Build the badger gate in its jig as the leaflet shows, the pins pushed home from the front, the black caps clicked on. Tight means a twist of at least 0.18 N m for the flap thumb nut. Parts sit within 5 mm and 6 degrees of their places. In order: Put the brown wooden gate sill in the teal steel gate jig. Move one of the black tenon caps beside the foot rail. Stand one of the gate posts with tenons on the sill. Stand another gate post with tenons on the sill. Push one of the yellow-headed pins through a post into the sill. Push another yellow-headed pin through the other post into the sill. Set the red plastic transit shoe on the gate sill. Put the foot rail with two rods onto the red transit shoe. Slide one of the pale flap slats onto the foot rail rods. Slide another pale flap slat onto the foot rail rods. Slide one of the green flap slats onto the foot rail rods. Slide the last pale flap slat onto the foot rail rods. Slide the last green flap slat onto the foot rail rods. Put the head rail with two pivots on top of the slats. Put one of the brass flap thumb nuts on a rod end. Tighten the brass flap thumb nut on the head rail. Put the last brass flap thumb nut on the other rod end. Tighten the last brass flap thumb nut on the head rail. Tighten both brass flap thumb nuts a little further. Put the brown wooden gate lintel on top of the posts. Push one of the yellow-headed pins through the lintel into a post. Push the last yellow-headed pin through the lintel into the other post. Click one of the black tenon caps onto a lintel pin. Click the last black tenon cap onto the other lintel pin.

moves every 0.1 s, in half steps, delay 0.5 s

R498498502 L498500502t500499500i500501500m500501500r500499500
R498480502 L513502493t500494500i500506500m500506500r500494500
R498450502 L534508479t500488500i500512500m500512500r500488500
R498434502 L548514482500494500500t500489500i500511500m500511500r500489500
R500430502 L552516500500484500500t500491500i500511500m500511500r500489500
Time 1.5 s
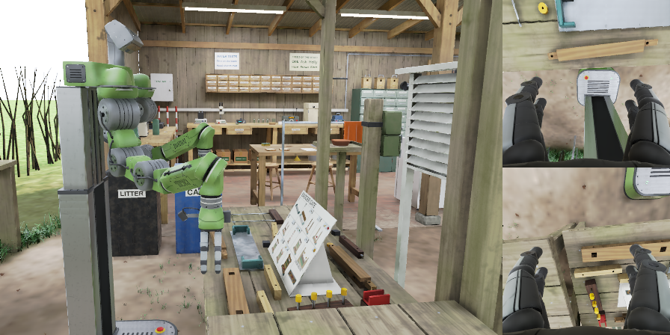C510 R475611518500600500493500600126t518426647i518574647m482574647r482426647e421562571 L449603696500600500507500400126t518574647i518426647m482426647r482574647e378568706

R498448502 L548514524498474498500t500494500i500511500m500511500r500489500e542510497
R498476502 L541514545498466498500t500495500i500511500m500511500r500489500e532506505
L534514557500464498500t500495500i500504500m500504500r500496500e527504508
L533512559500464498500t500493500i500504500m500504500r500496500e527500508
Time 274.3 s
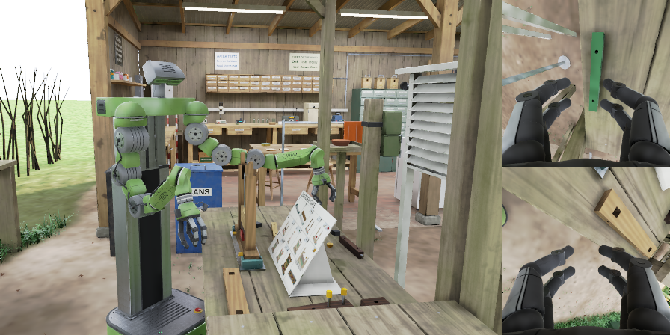C510 R450634605525591468564460434036t519474646i518527647m482527647r482473647e385616668 L599634764526597502404526492048t519532646i518468646m482468646r482531646e505579761

R497520499e502520499 L497518499e504520499
R497512499e504516495 L497510499e504516499
Re504510495 Le504508499
hold
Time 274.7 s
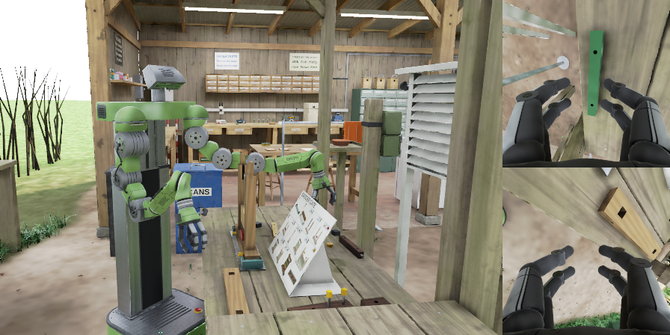C510 R450638605525591468564460434036t519474646i518527647m482527647r482473647e385621668 L599638764526597502404526492048t519532646i518468646m482468646r482531646e505583761

hold
hold
E501500
E513500
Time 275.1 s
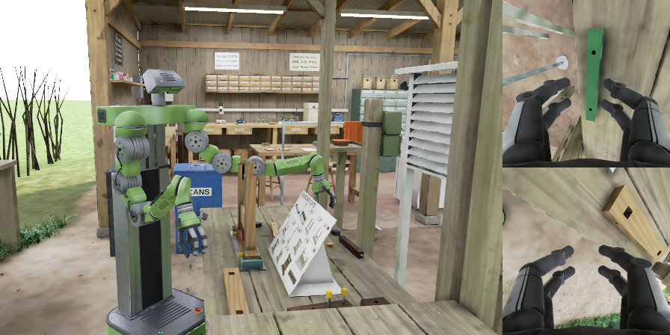C510 R450642605525591468564460434036t519474646i518527647m482527647r482473647e385625668 L599642764526597502404526492048t519532646i518468646m482468646r482531646e505588761

E538500
E567500
E583500
E578500
L496498500 E552500
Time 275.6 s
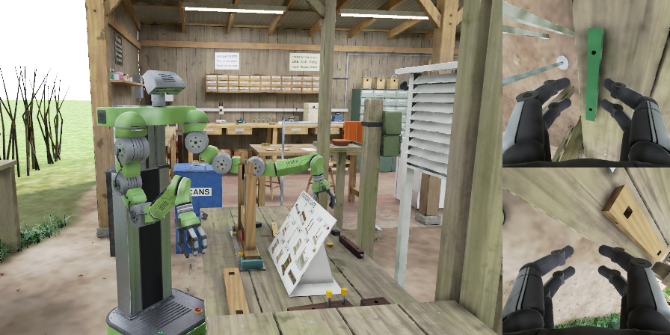C510 R450642605525591468564460434036t519474646i518527647m482527647r482473647e385626668 L599642764526597502404526492048t519532646i518468646m482468646r482531646e506588761

hold
hold
hold
hold
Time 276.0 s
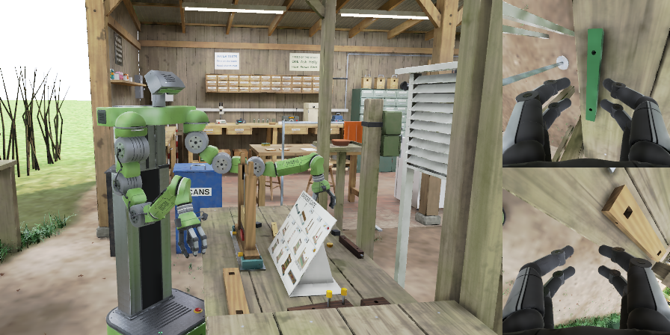C510 R450642605525591468564460434036t519474646i518527647m482527647r482473647e385626668 L599642764526597502404526492048t519532646i518468646m482468646r482531646e506588761

hold
hold
L497508505
L498522509
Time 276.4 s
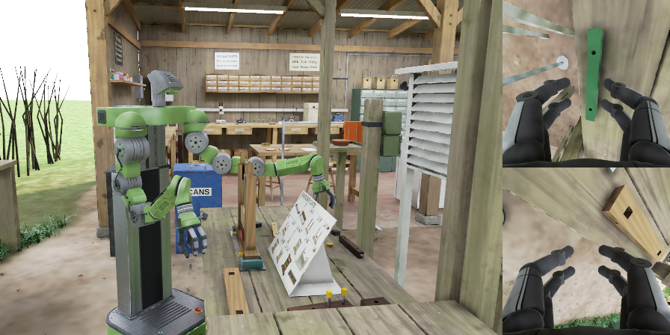C510 R450642605525591468564460435036t519474646i518527647m482527647r482473647e385626668 L599642764526597502404526492048t519532646i518468646m482468646r482531646e505589761

L497538507
L497546505
L498546502500498500500
L498542500
L496528499
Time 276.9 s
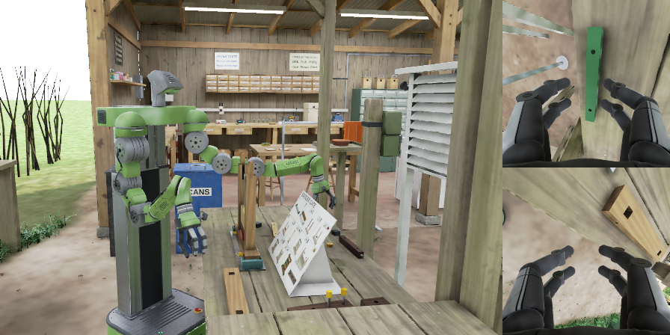C510 R450642605525591468564460434036t519474646i518527647m482527647r482473647e385626668 L599644765526597502404526492048t519532646i518468646m482468646r482531646e505589761

L496516501
hold
hold
hold
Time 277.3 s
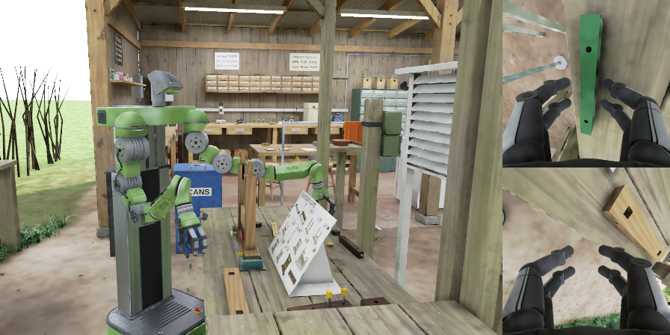C510 R450642605525591468564460435036t519474646i518527647m482527647r482473647e385626668 L599654766525597502404525491048t519532646i518468646m482468646r482531646e505591762

L498498498
Lt500498500i500502500m500503500r500498500
Lt500496500i500505500m500505500r500496500
hold
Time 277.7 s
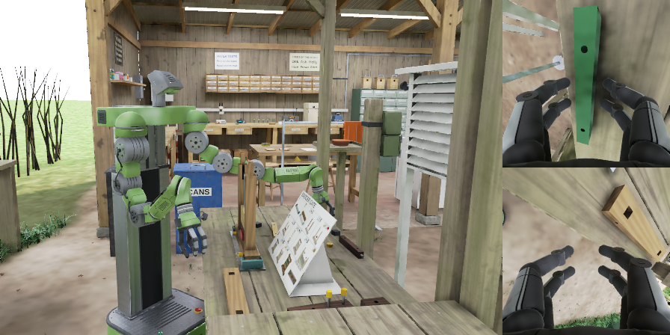C510 R450642605525591468564460435036t519474646i518527647m482527647r482473647e385626668 L599658766525597502404526491048t519532646i518468646m482468646r482531646e505593762

Lt500496500i500505500m500505500r500496500
Lt500496500i500505500m500505500r500496500
Lt500496500i500504500m500505500
Lt500496500i500504500m500505500r500496500
Lt500496500i500504500m500505500
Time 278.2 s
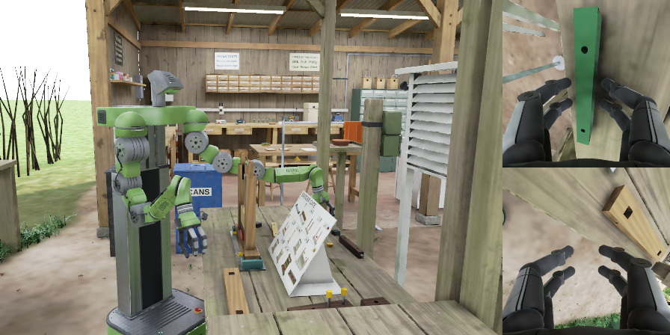C510 R450642605525591468564460435036t519474646i518527647m482527647r482473647e385626668 L599658766526597502404526491042t519529646i518471646m482471647r482529646e505593762

Lt500496500i500504500m500505500r500496500
Lt500496500i500504500m500505500
Lt500496500i500504500m500505500r500497500
Lt500501501i500504501m500499500r500496501
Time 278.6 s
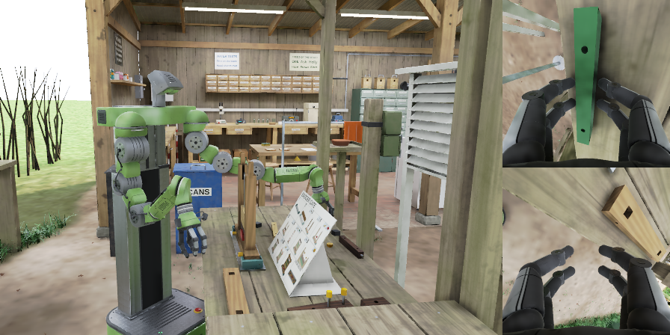C510 R450642605525591468564460435036t519474646i518527647m482527647r482473647e385626668 L599658766526597502404526491032t519524646i518476646m482477646r482525646e505593762

Li500499500r500500501
Lt500490496i500515494m500516494r500487495
Lt500479491i500529486m500531486r500472487
Lt500472486i500538478m500539478r500463479
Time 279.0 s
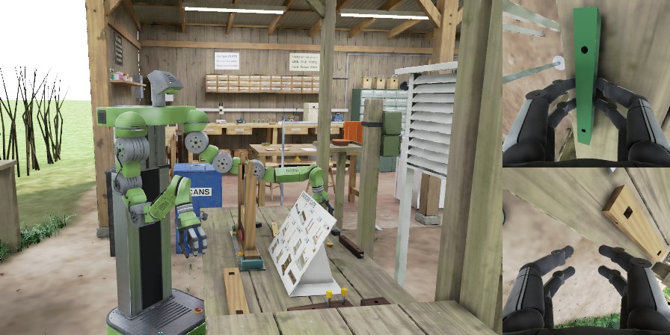C510 R450642605525591468564460435036t519474646i518527647m482527647r482473647e385626668 L599658766526597502404526492024t519520646i518480646m482481647r482521646e505593762

L498494500i500536479
L498486500i500535480m500536479r500463479
L498474500
L496456499500502500500
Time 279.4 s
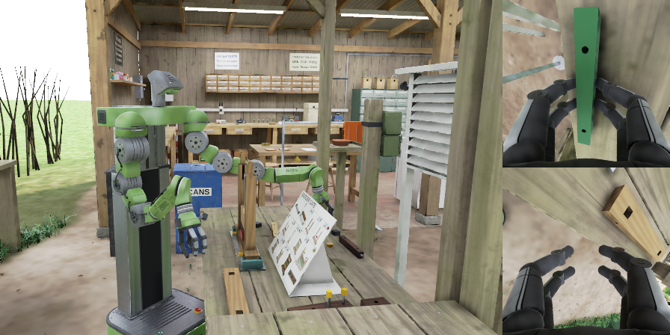C510 R450642605525591468564460435036t519474646i518527647m482527647r482473647e385626668 L599658766525597502404526491020t519519646i518483646m482483646r482519646e505593762

L491442496500504500500
L479446484500514500500
L464458470502526500500
L454470462502532502500
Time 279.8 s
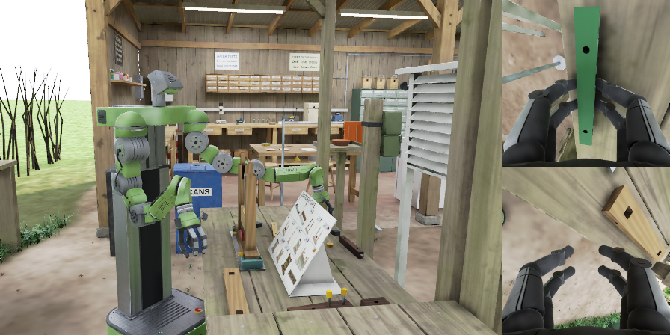C510 R450642605525591468564460435036t519474646i518527647m482527647r482473647e385626668 L599656766526597502404526492018t519518646i518484645m482485646r482519646e505592762

L449476457500536502500
L449478457500538502500
L449478457502538502500
L449476457502538500500
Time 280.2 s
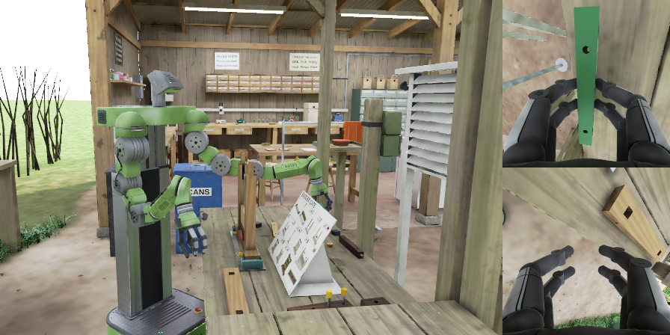C510 R450642605525591468564460434036t519474646i518527647m482527647r482473647e385626668 L596646764526597500403526499018t519518646i518484645m482485646r482519646e504592761

L449478457500538500500
L449478457500538502500
Re502502500 L449478457502538502500e471494487
L449478457502538502500
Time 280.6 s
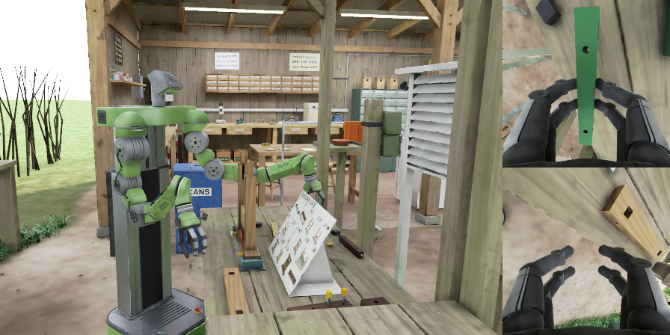C510 R450642605525591468564460434036t519474646i518527647m482527647r482473647e385626668 L585641755525597495407526525018t519518646i518484645m482485646r482519646e496598759

L449480459500538502500
L456482464500532502500
L466484472500524502500
L480492483500514502500t499473486i500534481
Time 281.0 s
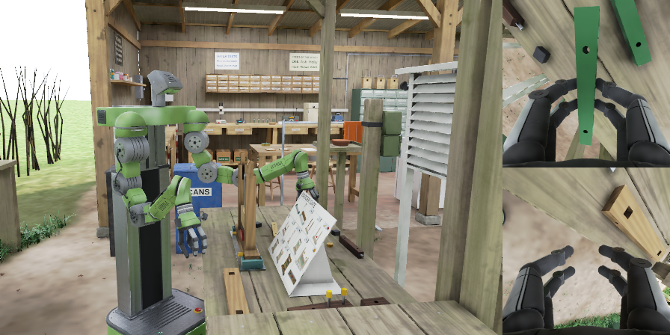C510 R450643605525591468564460434036t519474646i518527647m482527647r482473647e385626668 L574636745523597489418526551018t519518646i518484645m482485646r482519646e488602757

L493498493500506502500
L498498500
hold
hold
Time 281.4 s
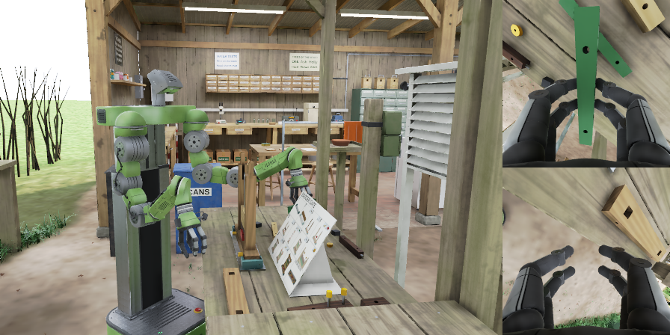C510 R450642605525591468564460434036t519474646i518527647m482527647r482473647e385626668 L565632737520597485433525570018t519518646i518484645m482485646r482519646e482601754

hold
hold
L500498500
hold
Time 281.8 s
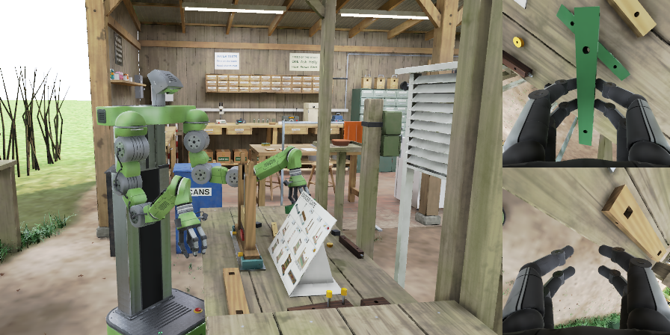C510 R450643605525591468564460434036t519474646i518527647m482527647r482473647e385626668 L563632736518597484436524573018t518518646i518484645m482485646r482519646e481600754

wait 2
R498496500 L496496501
R498492500 L496490501
R498484500e500482500 L498480500e500482500
R498474500e500470500 L498472500e500470500
R498466500e500464500 L498464500e500464500
